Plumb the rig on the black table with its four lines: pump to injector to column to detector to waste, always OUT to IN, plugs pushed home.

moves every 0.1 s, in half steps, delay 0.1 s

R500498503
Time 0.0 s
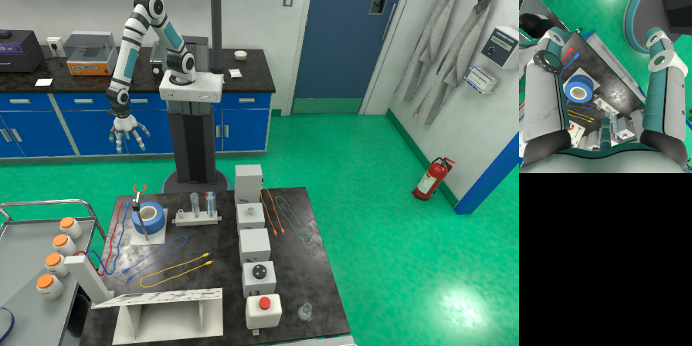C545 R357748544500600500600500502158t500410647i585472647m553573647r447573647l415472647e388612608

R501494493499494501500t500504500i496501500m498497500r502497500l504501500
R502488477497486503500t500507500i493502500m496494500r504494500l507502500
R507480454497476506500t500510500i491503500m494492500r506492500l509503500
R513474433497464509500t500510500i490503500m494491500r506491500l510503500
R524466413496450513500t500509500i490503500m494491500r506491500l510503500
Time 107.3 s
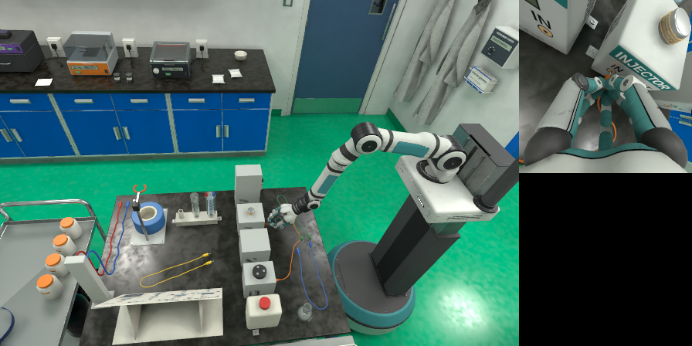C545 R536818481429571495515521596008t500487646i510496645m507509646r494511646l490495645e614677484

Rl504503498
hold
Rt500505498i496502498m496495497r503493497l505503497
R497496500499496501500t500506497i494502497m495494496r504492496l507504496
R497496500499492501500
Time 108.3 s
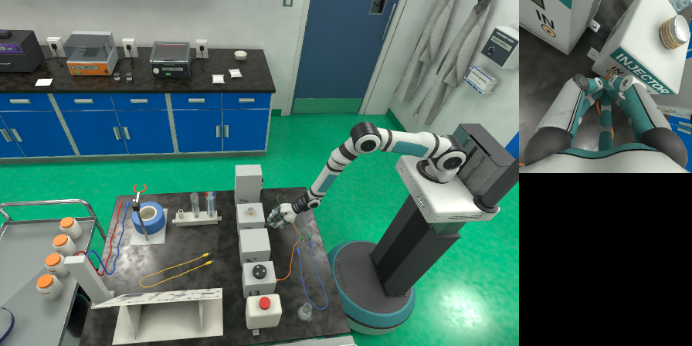C545 R534817480426567491508523597007t500488646i509496645m506508646r493511646l490496645e614679486

R474488498496500519500
R473488497i495502497m496495496r505492496
R470488497t500504498i496502498m497495497r505492496l508502496
R474488498500500506500l508502496
R473486500m498495497
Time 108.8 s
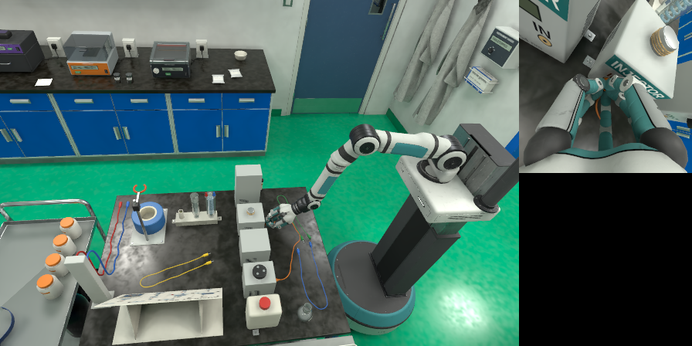C545 R532816480422562490507524597008t500489646i509497645m504508645r491512647l487497647e614681486

R472488501
R476492502
R490496502
R506502503
R514504502
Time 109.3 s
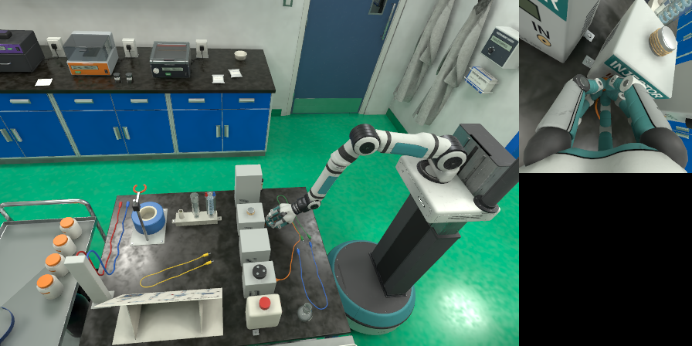C545 R533817480421561490506524597006t500489646i509497645m504508645r493512647l488496646e613681486

R517504502t500504498
R514502502t500505497i494502496m496494496r505491494l509504495
Rm496494496r505491495
Rt500500501i501500501m501501501r500498500l500501500
Rt500503499i497501499m498497498r503495497l505502497
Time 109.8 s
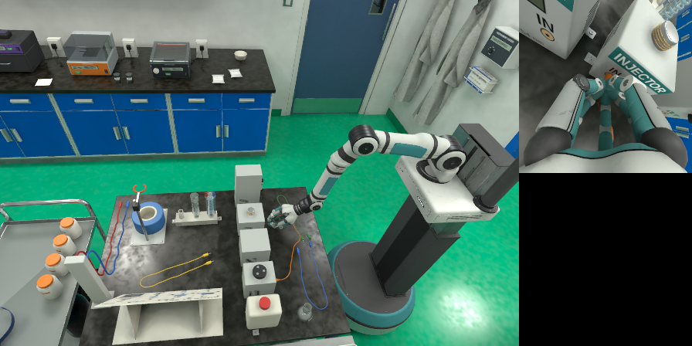C545 R535817481421560490506524597005t500489646i510496645m505507645r493510646l490497646e613682486

R501498501t500504498i494502497m497495497r505493496l507502496
R507496501t500502498i497501498m498498498r502496497l503501497
R514492502500498500500t500495500i504499500m503504500r498503499l496499500
R520490505500492500500t500491501i509497501m506508501r495507500l491497501
R523488508499484499500t500492501m506508501r496507501
R529486507500472497500l494498501
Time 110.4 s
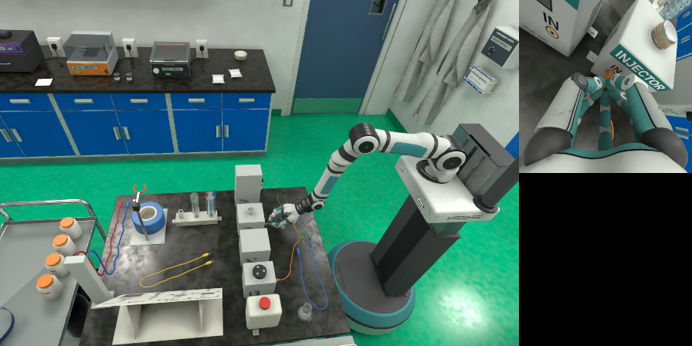C545 R538816481421560487502524597016t500483646i515495646m509512646r491513646l485495646e614679489

R536484509501462496500t500498500i503499501
R544484511501452496500r499501500
R551484512503446494500
R554488512503442494500
R553490511503440494500
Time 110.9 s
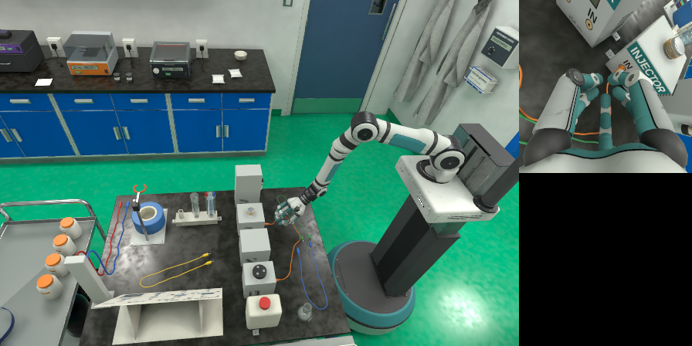C545 R549812482435564459465523591024t500480647i519494647m512516646r488516647l481494647e617674504

R551494510503440494500
R550496508504442496500
R550500508507442496500
R548502507507442496500
R545504504506442497500
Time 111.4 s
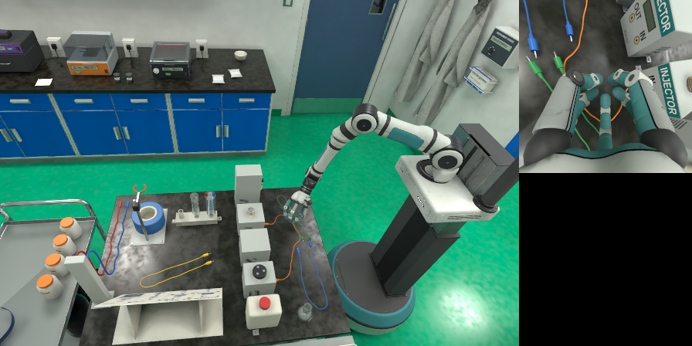C545 R563812484467569435424521562024t500480647i519494647m512517646r488516647l481494647e619674513

R543508504506442497500
R538510503507440498500
R535512497507440498500
R532516495507442498500
R528518493507444501500
